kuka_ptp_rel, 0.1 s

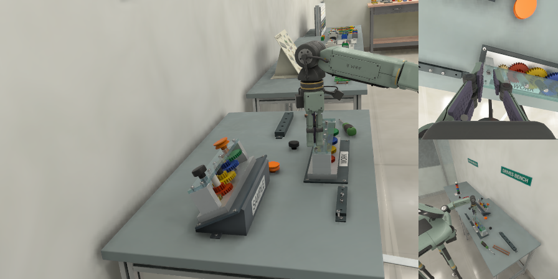R joints -70 107 74 100 70 102 148, 679 134 131, 0 0 -100, -5 -100 0, 18. Torso joints 605. Base. Camera 915 1337 568, 5 -95 -32, -99 -2 -11

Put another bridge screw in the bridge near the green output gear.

PTP_REL {A1 -0.70, A2 1.04, A3 0.52, A4 -0.11, A5 -0.95, A6 -0.74, A7 -8.80}
